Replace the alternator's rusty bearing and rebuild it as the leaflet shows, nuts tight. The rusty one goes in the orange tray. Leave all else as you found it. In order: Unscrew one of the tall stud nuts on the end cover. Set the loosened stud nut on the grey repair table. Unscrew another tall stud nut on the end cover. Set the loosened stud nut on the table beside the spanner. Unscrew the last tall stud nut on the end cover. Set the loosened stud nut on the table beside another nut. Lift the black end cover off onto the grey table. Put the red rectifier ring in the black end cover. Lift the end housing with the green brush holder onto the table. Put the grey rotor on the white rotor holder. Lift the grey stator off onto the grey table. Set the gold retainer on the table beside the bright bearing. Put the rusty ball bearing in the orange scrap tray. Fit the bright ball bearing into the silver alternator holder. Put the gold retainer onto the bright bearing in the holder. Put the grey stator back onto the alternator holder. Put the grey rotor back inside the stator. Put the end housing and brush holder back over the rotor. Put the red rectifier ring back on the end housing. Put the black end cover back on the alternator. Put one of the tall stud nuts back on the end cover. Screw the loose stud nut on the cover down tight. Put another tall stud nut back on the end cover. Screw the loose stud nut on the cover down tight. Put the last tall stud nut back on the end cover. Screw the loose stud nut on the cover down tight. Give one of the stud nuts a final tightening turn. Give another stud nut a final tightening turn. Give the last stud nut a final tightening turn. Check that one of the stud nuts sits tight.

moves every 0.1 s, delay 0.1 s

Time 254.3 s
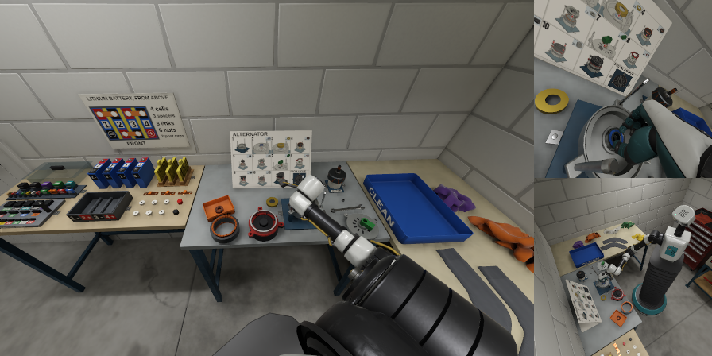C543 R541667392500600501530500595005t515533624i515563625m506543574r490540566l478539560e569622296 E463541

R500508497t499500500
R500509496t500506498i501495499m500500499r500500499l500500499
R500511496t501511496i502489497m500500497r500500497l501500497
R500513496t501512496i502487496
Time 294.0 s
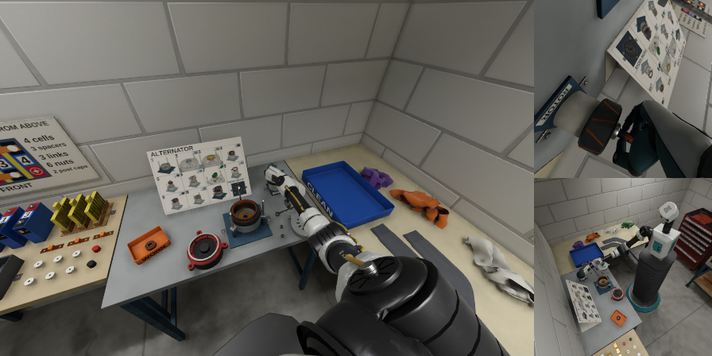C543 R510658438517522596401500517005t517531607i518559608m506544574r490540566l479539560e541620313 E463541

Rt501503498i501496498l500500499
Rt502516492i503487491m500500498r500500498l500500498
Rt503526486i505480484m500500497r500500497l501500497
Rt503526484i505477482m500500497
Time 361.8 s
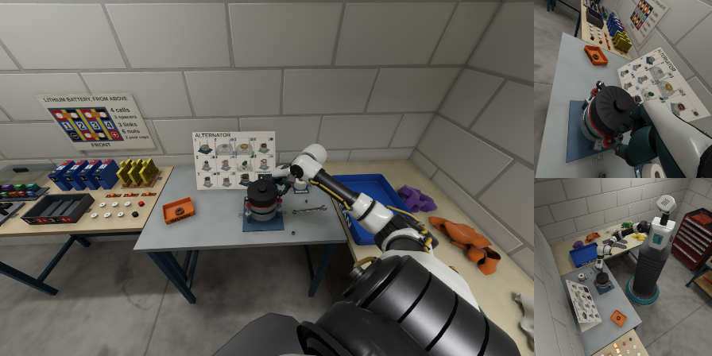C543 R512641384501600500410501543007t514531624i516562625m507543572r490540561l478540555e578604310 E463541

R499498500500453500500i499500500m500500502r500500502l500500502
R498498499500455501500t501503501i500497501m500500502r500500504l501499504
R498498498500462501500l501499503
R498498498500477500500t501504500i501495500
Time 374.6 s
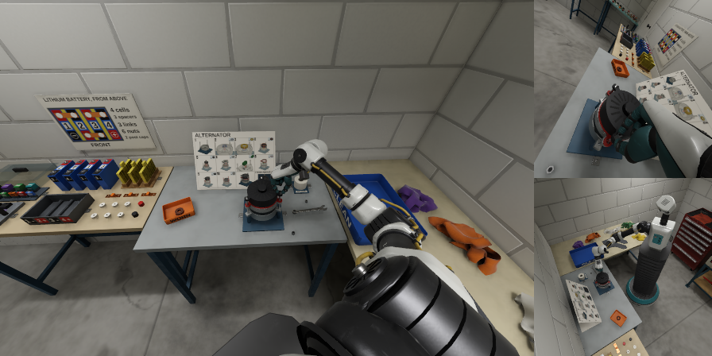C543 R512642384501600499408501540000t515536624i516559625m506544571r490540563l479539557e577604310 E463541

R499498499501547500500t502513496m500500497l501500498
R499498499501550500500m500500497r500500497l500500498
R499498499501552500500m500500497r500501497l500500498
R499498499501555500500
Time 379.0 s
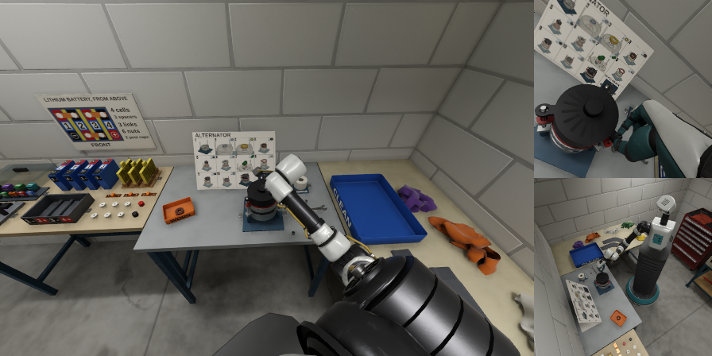C543 R513642384499600500521500598001t515535625i516558625m507544564r490540558l479540552e547629299 E463541

R499498499500495498500t500501500i500499500m499500501r500500501l500499500
R500498500500459499500t501498500i500502500r500499501l500499501
R501498499499444499500t501497500i500504500
R500499499499443500500t500498499m500500501
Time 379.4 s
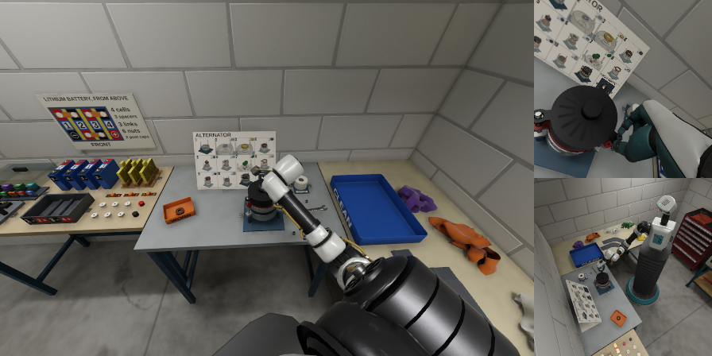C543 R513641385501600500488500599005t516532625i516560625m506545565r490540558l478540553e560624300 E463541

R498499499499444501500i500502500
R497498498499447501500t500499500m500500502r500500501l501500501
R497497499499450501500i499500500m500499503r500500503l501500502
R498498500500453501500m500499503
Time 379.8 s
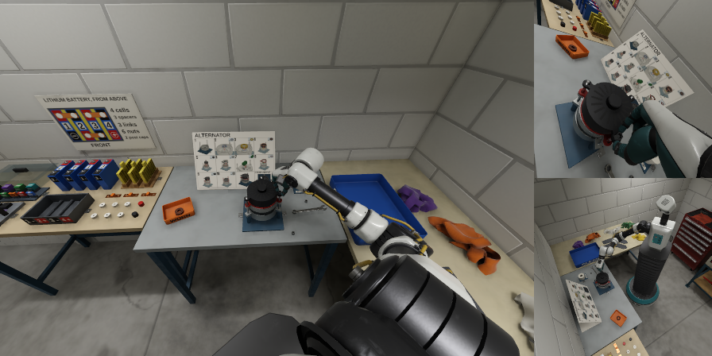C543 R512642384501600499424502565007t515530625i516562625m506544567r490540560l479540554e578607307 E463541

R499498500500454501500m500499503r500500503l500500503
R499498500499454501500m500500505r500501503l500500504
R498498499499453501500t500505499i500496500m500500506r500500505l500500504
R498498498500457501500t499507499i500495500
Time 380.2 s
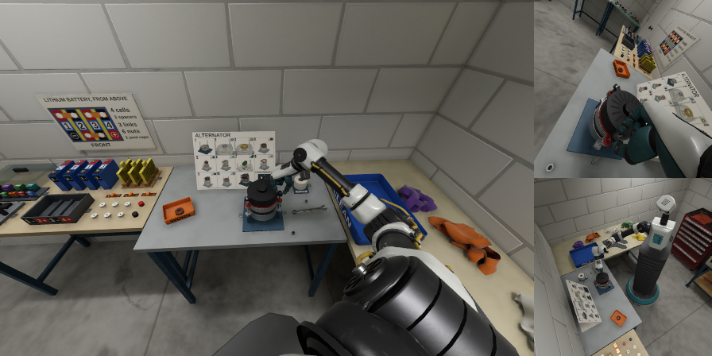C543 R512642384501600499400501507006t516531625i516562626m506543572r490540564l479539558e570605315 E463541

R498498498500465500500i500495500
R499498499500487500500t500501500i500497499
R499498499500511500500t501506498i501492497m500500499r500501499l500500499
R501498498500532499500t501513496i502489496m500500497r500500497l500500497
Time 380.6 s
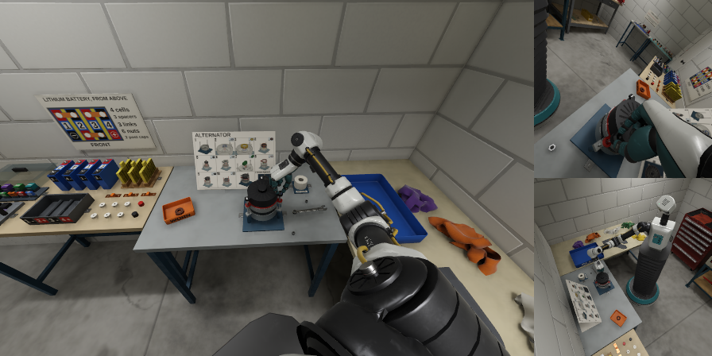C543 R512642384500600499401500485002t515533625i516558625m506543574r490540566l479540559e564606318 E463541

R502498498500543499500t502515495i502488496l501500497
R501498498501547500500t502515495i502487495m500500497r500500497
R500498499501547500500i502486495m500500497r500500497l501501498
R499497499501546500500t502513496m500500497l500500498
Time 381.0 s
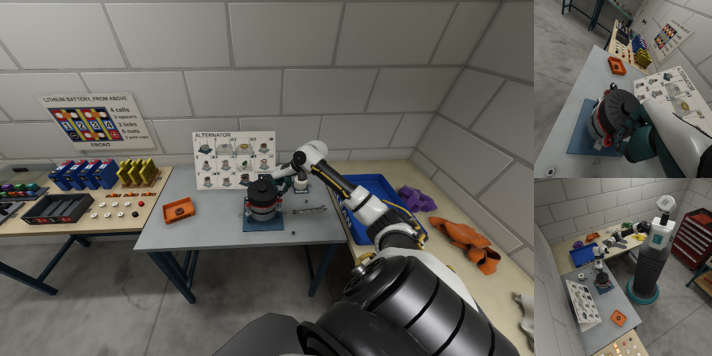C543 R513642384501600499410501544000t515536624i516559625m506544571r491540562l479540556e577604310 E463541

R499498499501548500500m500500497r500500497l500500498
R499498498501551500500m500500497r500500497l500500498
R500498499501553500500
R500497499501555500500m500500497r499501497l500501498
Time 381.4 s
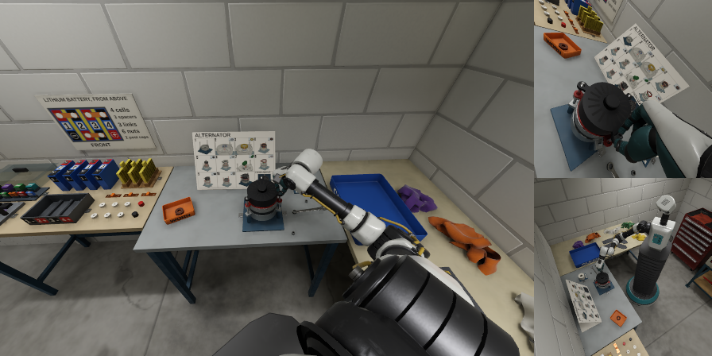C543 R513642384500600499459501591001t515535624i516558625m506544567r491540559l479540553e571616302 E463541

R500498499501557499500
R499498499500560499500t502514495m500500497
R499497498500544498500t501509497i501492497m500500499
R499498499500500498500t500502500i500499500m500500501r500500501
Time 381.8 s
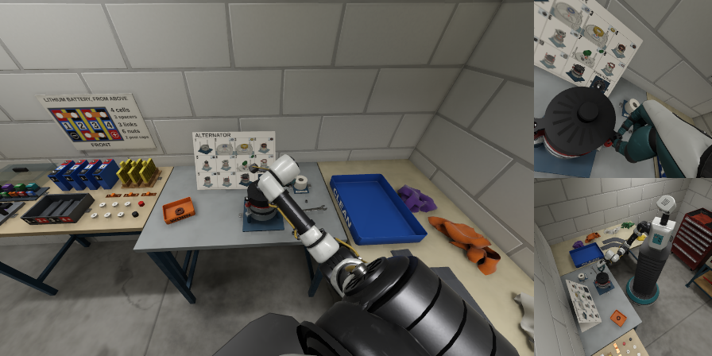C543 R513642384499600500531501595001t515535624i516558625m506544564r490541557l478541552e543630299 E463541

R500498500500462499500t501498500i500502500l500500501
R501497499500445500500t501497500i500504500
R500498499500443500500
R498498499500444501500
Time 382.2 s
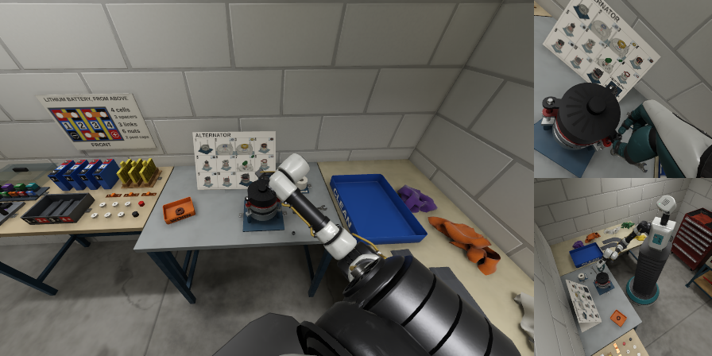C543 R513642385501600500470501595006t516532624i516561625m506544566r490541558l478541553e566620302 E463541

R497498498500447501500m500500502r500500502l500500501
R497497499500451501500m500498504r500499504l501498503
R497498500500453501500l501499503
R498498500499454501500m500499503r500500503l501499503
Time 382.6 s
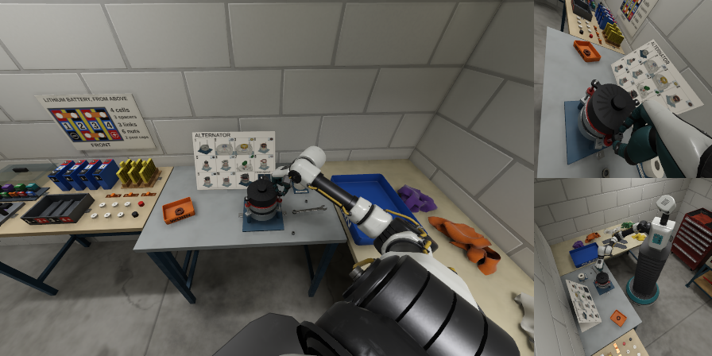C543 R512642384501600500415501553006t515531624i516563625m506542569r490540561l479539555e578605308 E463541

R499498500499454501500t500499500m500500502r500501503
R499498499500453501500t500502500i500498500m500502505r500501504l500499504
R498498499500457501500t500505500i500495500r500500503
R498498498500464500500l500500502
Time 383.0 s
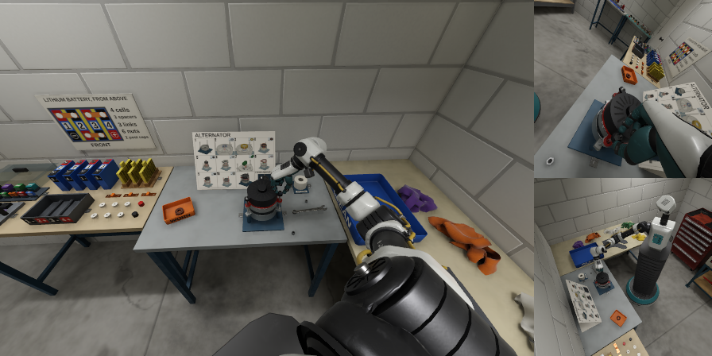C543 R512642384500600499400500493004t515533624i516561626m506543574r490540566l479539559e566606317 E463541

R499498498500485500500t499505500i500494500
R500498499500509500500t500504499i501496499
R501498499501530499500t500510497i501492497m500500498r500500498l500500498
R501498499501542499500t501515495i502488495m500500497r500500497l501500497
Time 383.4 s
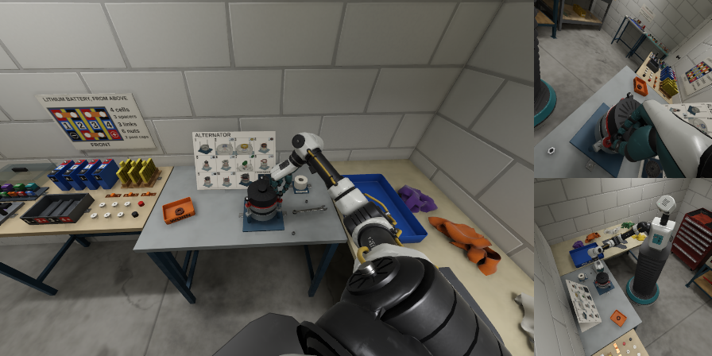C543 R513642384501600499400501497002t515534625i516559626m506544574r490540566l479539559e567606316 E463541

R501498498501546500500t501515495i502486495m500500497
R500498499501547501500t502513495m500500497r500500497l501501497
R499498499501546501500m500500497r500500497
R499498499500548500500m500500497l500500498
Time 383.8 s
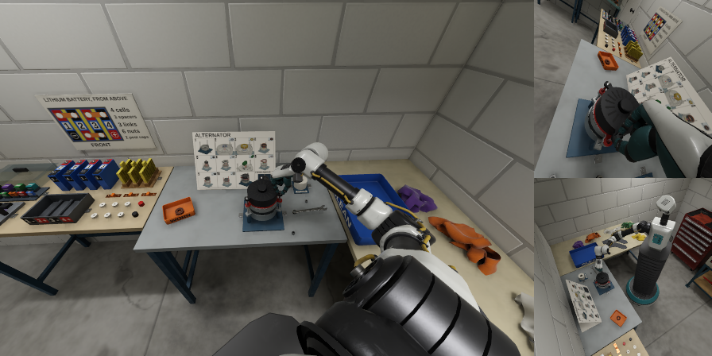C543 R513642384501600499418501557001t515536624i516559626m507544570r490540562l479540555e579605308 E463541

R499498499500550500500m500500497r500500497l500500498
R499498499501552500500
R499497499501555499500m500500497r500501497l500501498
R500497499500557499500
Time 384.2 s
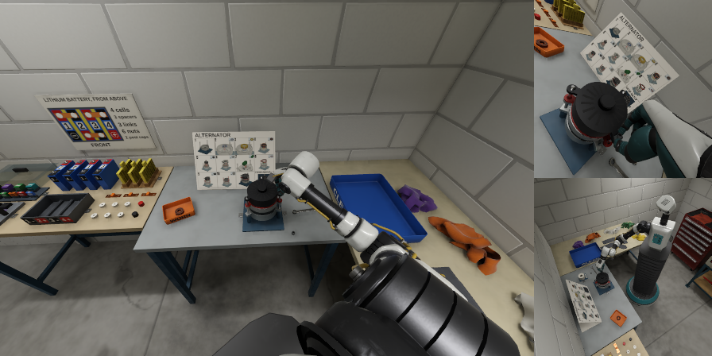C543 R513642384500600500476500597001t516535624i516558626m507544567r490540559l479540553e565621301 E463541

R500498499500559499500m500500497l500501498
R499498499500546499500t501509497i502491497m500500499l500500499
R499497499500505499500t500503499i500499499m500500501l500500501
R500497500500465499500t501499500i500502500r500500501
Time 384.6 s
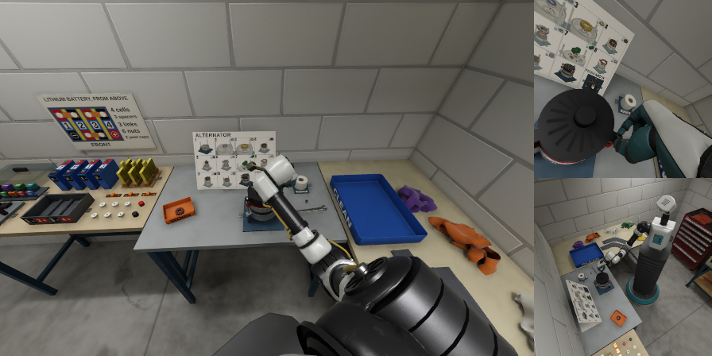C543 R514642384500600500528500596002t514534624i516558625m507544565r490541557l478541552e545630299 E463541

R501498499500446499500t501497500i499504500
R500498498499442500500
R498498498499444500500
R497498499499446501500i500502500m500500502r500500502l500500501
